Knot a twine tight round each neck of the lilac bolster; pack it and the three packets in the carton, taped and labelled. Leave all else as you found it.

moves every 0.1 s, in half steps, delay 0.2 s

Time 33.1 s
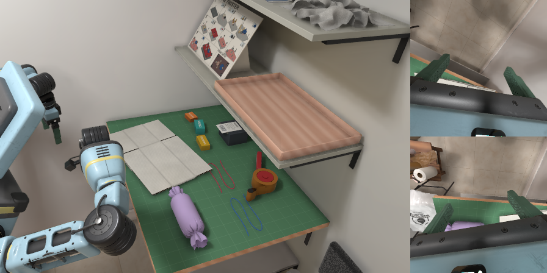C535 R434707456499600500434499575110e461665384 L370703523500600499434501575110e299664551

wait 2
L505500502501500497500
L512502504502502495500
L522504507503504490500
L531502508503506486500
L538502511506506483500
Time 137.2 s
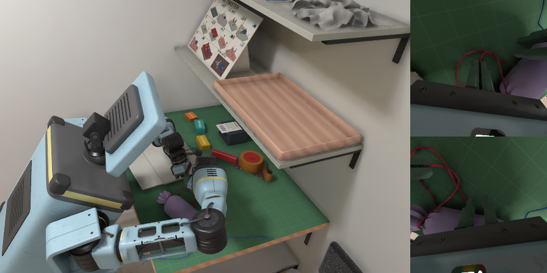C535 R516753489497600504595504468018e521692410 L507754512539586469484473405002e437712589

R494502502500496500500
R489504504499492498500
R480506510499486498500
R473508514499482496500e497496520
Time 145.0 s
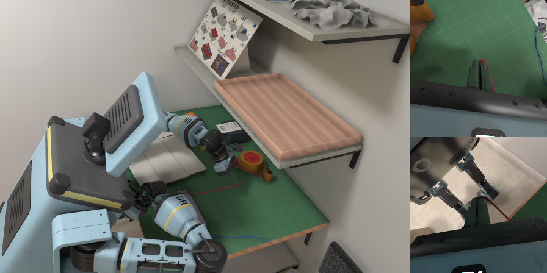C535 R440752470437577513520500598001e522717403 L554742512555582483469501405002e460704568

R569506474496510489500 L479530427498500501500
R586508466496512489500 L480538452
R591508464495514487500 L482540475
R587508466495514487500e485478425 L486538484
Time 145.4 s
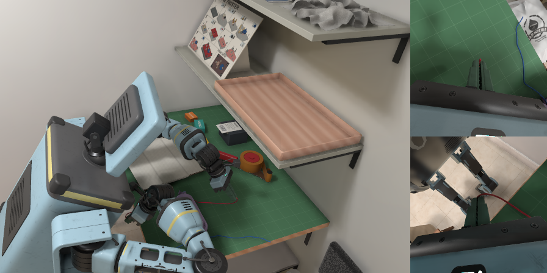C535 R451753466442580515525500597001e522715394 L550747494555582482469500405002e466705560

R580508468495512487500 L486534486
R559506476497508491500 L488526490
R537504484498506494525 L493516494500502500524
R517502494 L497508499
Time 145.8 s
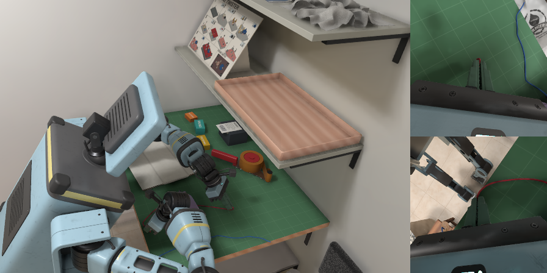C535 R469755459451586518535500594001e519712377 L547755490555582482469500405002e466709559

hold
hold
L499498498
R503488503499504498500 L499490496501504502500
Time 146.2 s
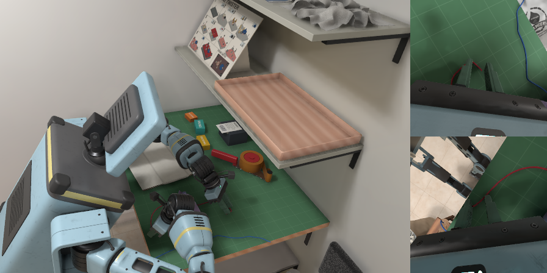C535 R472755458453586518537500593026e517711373 L546756490554582482468500405026e466711559

R505470509499510496500 L498476490501508502500
R511442517498520494500 L498454482501516504500
R518422525497528492540 L494438477504524505540
R530414534495534491540e505436524 L477436496504528505540
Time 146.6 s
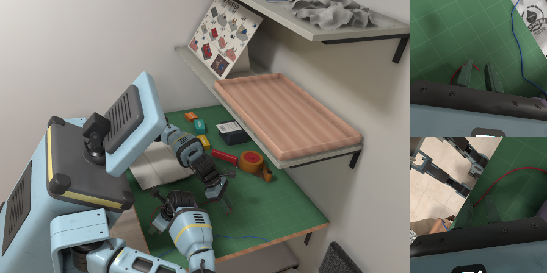C535 R473751459456587520542500591026e518709374 L546753488553583479464500407026e466709559

R538422539492536490540e505432530 L459448522502528506540
R534446534491530493540 L443468553502522506540
R524474525494520496540 L433488572503516503540
R519490516496514495536 L430498577503512503540e438498580
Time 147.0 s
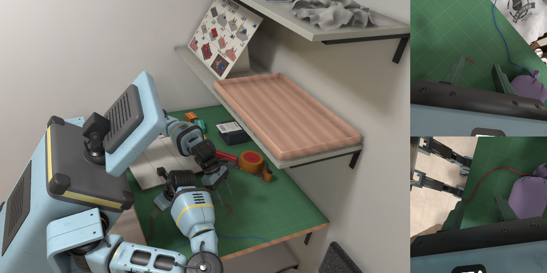C535 R480734466468591525563501578067e519697378 L539740490544585472446500416063e465703561

R518494515496512495500 L431500579501512504500e434500576
R521494516494512496500 L430500581501512504500e428502571
R522494520494512496500 L428502582503510503500
R522494520494514496500 L430500581503510503500
